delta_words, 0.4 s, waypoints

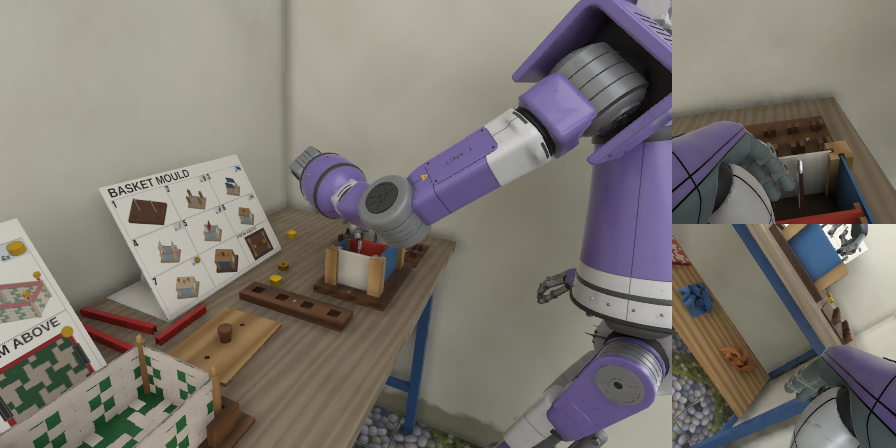R 603 534 877, -6 93 36, -96 -16 25, 96, tips 15 -12 123, 21 106 124, 4 106 125, -13 107 122. L 74 370 922, 42 89 -16, -27 -5 -96, 40, tips 15 -20 124, 24 -75 126, 6 -75 125, -10 -41 66. Base. Camera 1303, 1 36 93, 100 -4 0

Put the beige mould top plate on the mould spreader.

R right 0t500500500i500500500r500500500 L left 52 up 23 near 59 tipaway 2 ccw 26 tipright 6 open 1t500500500i500500500m500500500r500501500 B500500500
